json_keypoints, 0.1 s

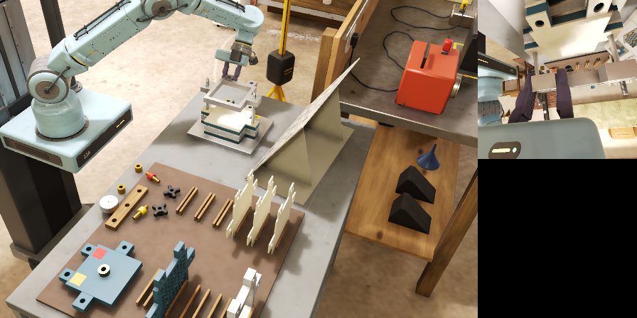R 516 322 153, 0 -58 -81, 100 -1 1, 27. Base. Camera 1027 -869 962, -28 69 -66, 91 40 4
{"arm": {"points": [515.5, 391.9, 250.1, 492.1, 322.2, 152.3, 539.6, 321.8, 152.8]}, "base": [0.0, 0.0, 0.000]}

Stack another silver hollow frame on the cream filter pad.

{"arm": {"points": [515.1, 391.3, 214.3, 506.0, 321.9, 116.3, 526.0, 321.9, 116.4]}, "base": [0.0, 0.1, 0.000]}
